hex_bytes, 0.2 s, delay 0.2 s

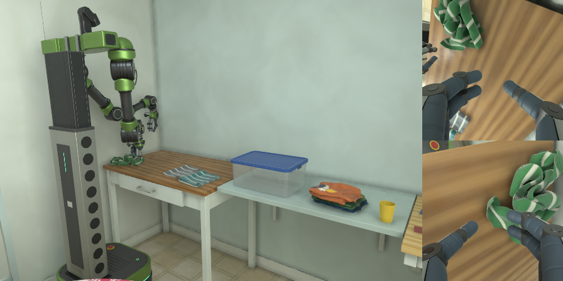R -556 537 2149, -31 88 35, -58 -47 67, 40, tips 0 -29 146, 12 27 147, -12 28 147. L -476 389 2408, -10 96 -26, 35 28 90, 29, tips 0 23 145, 12 -23 147, -12 -22 146. Base. Camera 1400, 0 20 98, 100 2 0

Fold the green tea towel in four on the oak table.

82F8068A68EF7BB8B1C7280080D8048007EE7FF8007F27FF800800800800800800C4E800800800800800800800800800800800800
